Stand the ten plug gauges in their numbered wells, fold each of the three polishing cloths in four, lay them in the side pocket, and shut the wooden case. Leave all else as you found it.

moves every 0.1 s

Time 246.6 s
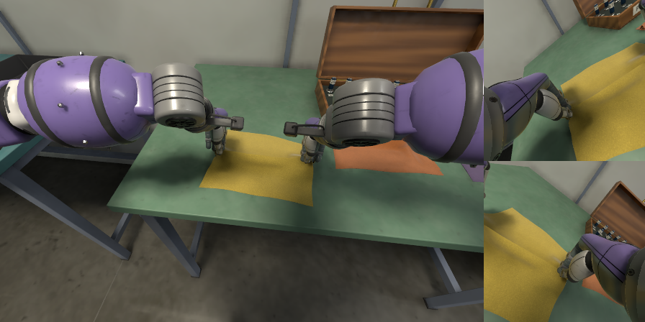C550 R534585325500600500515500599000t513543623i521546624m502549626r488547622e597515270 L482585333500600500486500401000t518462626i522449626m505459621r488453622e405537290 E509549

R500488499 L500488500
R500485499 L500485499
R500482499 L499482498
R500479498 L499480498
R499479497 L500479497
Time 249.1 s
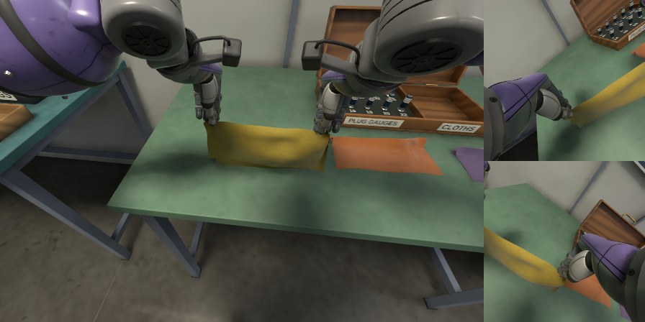C550 R534559320500600500515500599000t513543623i521546624m502549626r488547622e599502264 L481559328500600500486500401000t518462626i522449626m505459621r488453622e404524290 E509549

hold
hold
R500502500 L500502501
R500504501 L500504502
R500508503 L500507504
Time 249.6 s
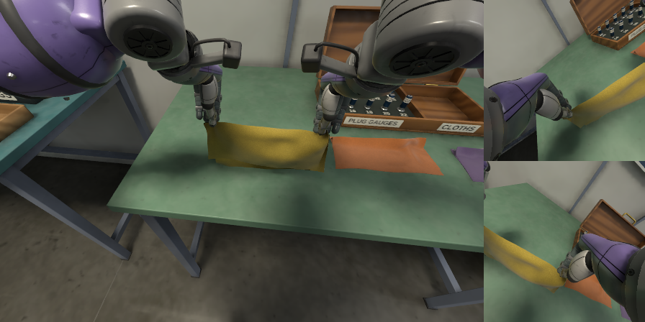C550 R534560320500600500515500599000t513543623i521546624m502549626r488547622e599503264 L481560328500600500486500401000t518462626i522449626m505459621r488453622e404524290 E509549

R501510505 L501509506
R501511508 L501511508
R502513510 L501512510
R502514511 L502513512
R502513512e498510506 L503513512
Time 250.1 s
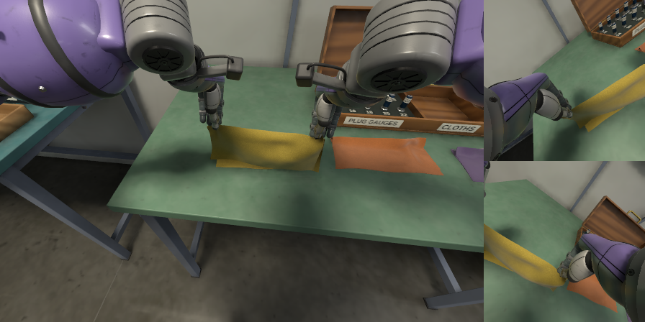C550 R534566325500600500515500599000t513543623i521546624m502549626r488547622e598505266 L482566333500600500486500401000t518462626i522449626m505459621r488453622e405528291 E509549

R502511512e498510506 L502512512
R502512512 L502512512
R502512513 L502512512
R502512513 L502513512
R502512512 L502512512
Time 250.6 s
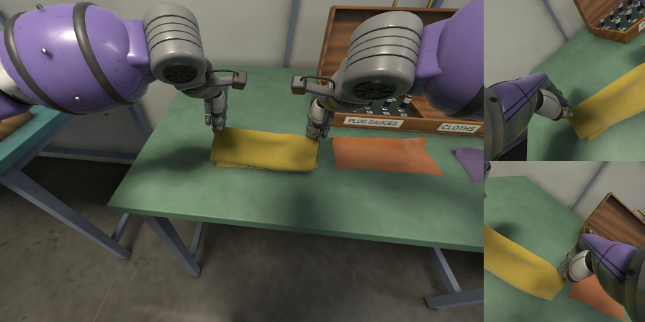C550 R535572331500600500515500599000t513543623i521546624m502549626r488547622e596510269 L483572340499600500486500401000t518462626i522449626m505459621r488453622e407531292 E509549

R502512512 L502511512
R502512512 L502512512e503502502
R502512512 L502512512
R503512512 L502512513
R502512513 L502512512
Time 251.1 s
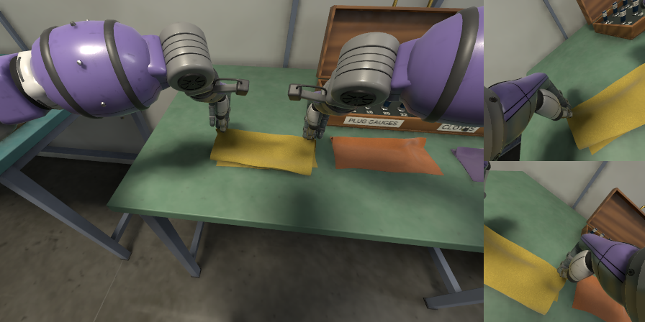C550 R536579338500600500515500599000t513543623i521546624m502549626r488547622e594513272 L484579346499600500486500401000t518462626i522449626m505459621r488453622e410533294 E509549

R502512512 L502512512
R502512512e497510505 L502512512
R503512512e497511505 L502512512
R502512513 L502512512
R502512513 L502512512
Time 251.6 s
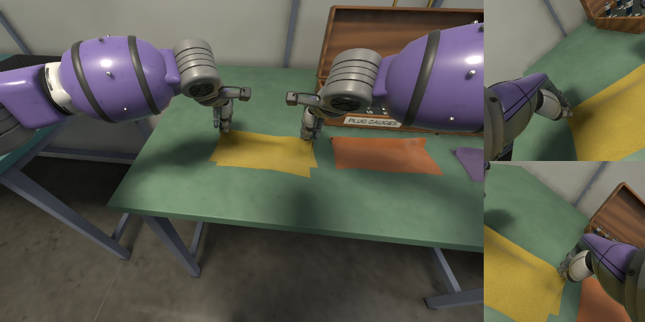C550 R537585345500600500515500599000t513543623i521546624m502549626r488547622e592517275 L485585353499600500486500401000t518462626i522449626m505459621r488453622e413536295 E509549

R502512512e496511505 L502512512e503504501
R502511511e498519504 L502511511
R501510510e499523503 L502510510
R501507508e499520502 L501507508
R501505506e499516501 L501505506
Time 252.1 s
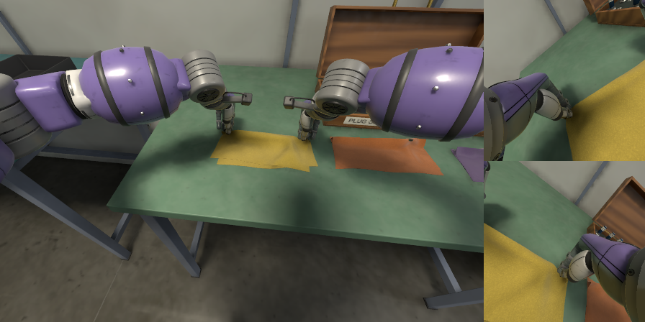C550 R538591350500600500515500599000t513543623i521546624m502549626r488547622e590526277 L486591358500600500486500401000t518462626i522449626m505459621r488453622e416538297 E509549

R501503503e499510501 L501503503
R501502501e499505501 L500502501
Re500502500
hold
hold
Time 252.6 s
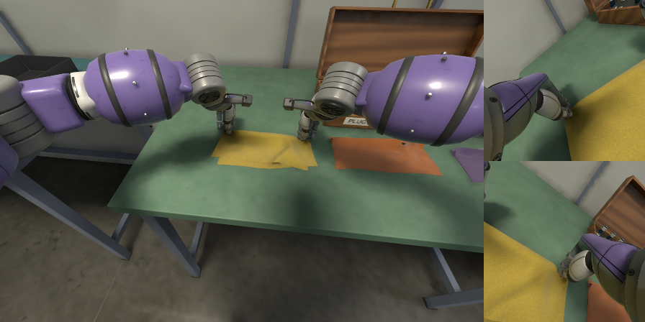C550 R538592351500600500515500599000t513543623i521546624m502549626r488547622e591530277 L486592359500600500486500401000t518462626i522449626m505459621r488453622e417539297 E509549

hold
Rr500501500 L500500501i497521490
R500500501t504515493i499497499m502497497r500504500 Lt500477490i499510496m500492503r499493501
R500499502t503492500i501514502m501513500r497523503e499503501 L500499501t498502497i500490500m499476505r499479502
Rt502478502i501525502m501526500r498530502e500505500 L500499501t497520499i499479500m500467504r499470501
R500499501t502474502i500528500m502526500r500525500 L500498502t498527500i499476499m500474502r500481499
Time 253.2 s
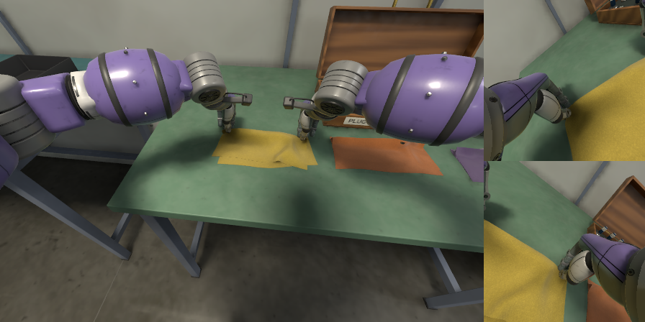C550 R538591352500600500515500599008t515537623i522558626m502562626r486566624e591530277 L486592360500600500486500401010t516464624i522440626m504437625r486433624e417539297 E509549

R500499501t500478501i499520499m502515499r502511498e500504500 Lt499521501r501492498
R500499501t500490500m501506499r502503498e500505500 L501499501t500508500m500495500r501496498
Rm500501499e500504500 Li500498500
R500499501t500499500 L500499501
hold
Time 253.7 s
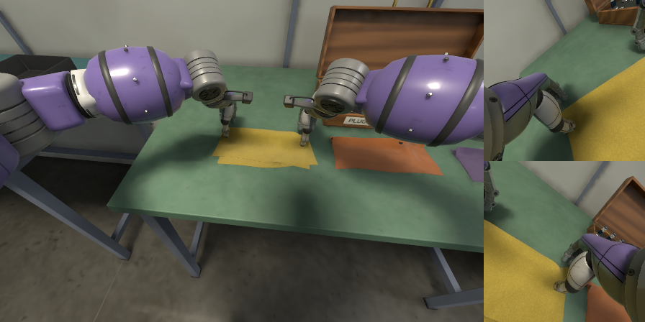C550 R538591352500600500515500599046t515516625i521578625m504577625r488577622e591532277 L486591360500600500486500401047t515484625i521422626m504423626r487422621e417538297 E509549

hold
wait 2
R500496500 L500496500
R500492500 L500492500
R500486500e499486501 L500486500
R500481500 L500481499
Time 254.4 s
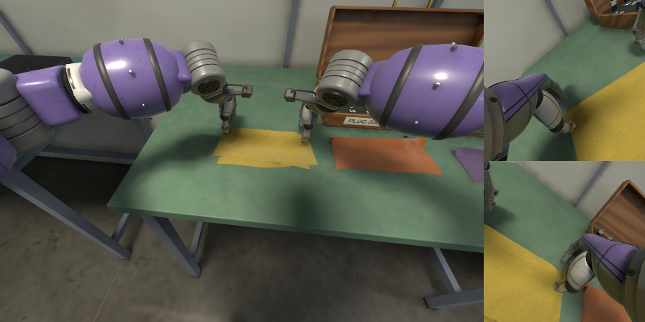C550 R538588352500600500515500599046t515516625i521578625m504577625r488577622e591529277 L486588360500600500486500401047t515484625i521422626m504423626r487422621e417537297 E509549

R500475498e500475499 L499475498
R501472494 L498472494
R501472486 L496472487
R501476478 L494476479
R501480473 L491480474
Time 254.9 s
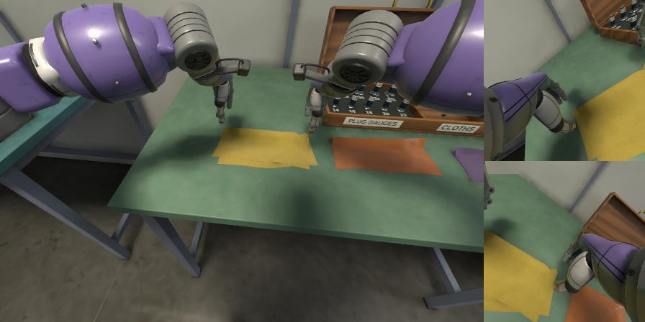C550 R539573345500600501515499599046t515516625i521578625m504578625r488577622e594518274 L484573353500600501485501401047t515484625i521422626m504423626r487422621e413531296 E509549

R501484471e512491487 L490485472
R501487473e512495488 L491488475e485493492
R501489477 L493490478
R501491483 L495491483
R500496487 L496496488
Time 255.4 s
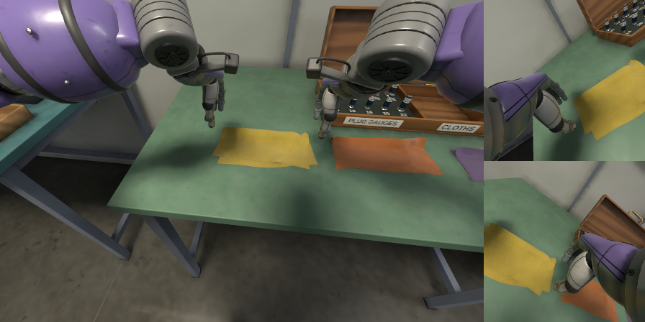C550 R539567333500600501515499599046t515516625i521578625m504578625r488577622e600514267 L480567342500600501486501401047t515484625i521422626m504423626r487422621e406528292 E509549

R499497493 L498497494
R500498497 L499498497
hold
hold
hold
R500503501 L501504500
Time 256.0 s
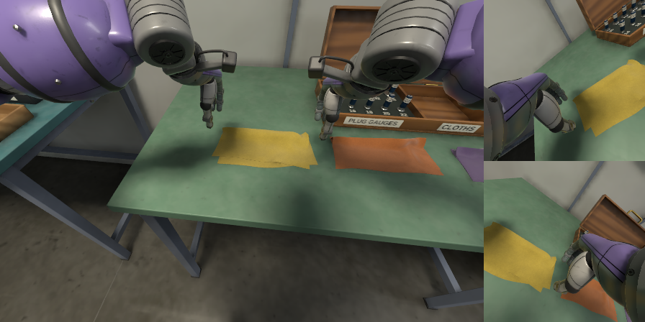C550 R539566332500600500515500599046t515516625i521578625m504578625r488577622e600513266 L480566340500600500486500401047t515484625i521422626m504423626r487422621e405528291 E509549

R500507501501500499500 L501508499501500499500
R500513502502499499500 L502513498502500499500
R499517503503499500500e502511501 L502517498503500499500
R500522503504499500500e502516502 L503522498504499500500
R500526504505499499500 L503525497505499500500
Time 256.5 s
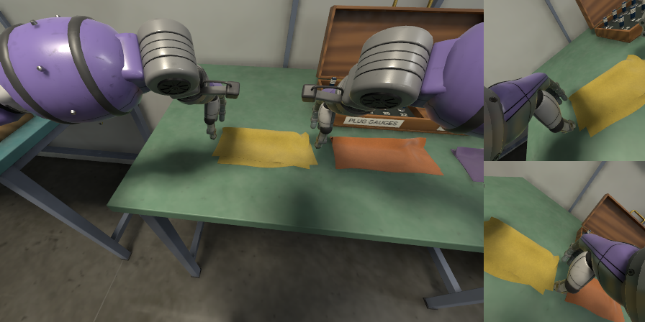C550 R539575333501600505513495599046t515516625i521578625m504578625r488577622e601518267 L481575340500600505486505401047t515484625i521422626m504423626r487422621e404532290 E509549

R500528504505499499500 L504528496505499499500
R499527503505499499500 L503528496505499498500e499513498
R500525502505499499500e499505502 L502525497504499499500
R500523501504499500500 L501522498504499499500
R500516500503499500500 L500517499503499499500
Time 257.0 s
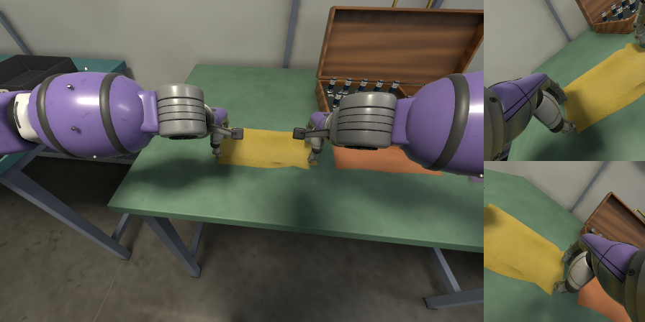C550 R539588335502599513512487598046t515516625i521578625m504578625r488577622e600523269 L482589338502599513488514402047t515484625i521422626m504423626r487422621e404539290 E509549

R500513499502499500500 L500513500502500500500
R500507499502500500500 L500507500502500500500
R500503500 L500503500
hold
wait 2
R500501500 L500501500
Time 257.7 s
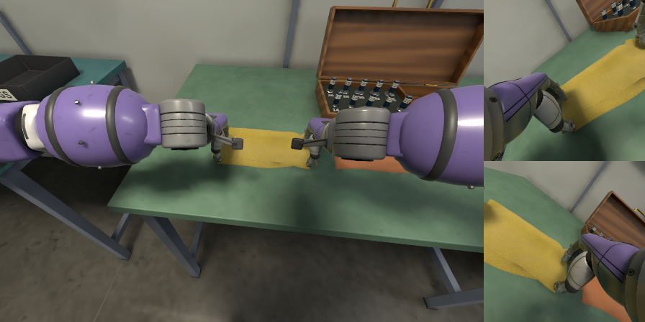C550 R539591335502599516511484598046t515516625i521578625m504578625r488577622e600525269 L482591338502599516488516402047t515484625i521422626m504423626r487422621e404541289 E509549

hold
R500502500 L500502500
R500502501
R500502501 L500502501
R500502500
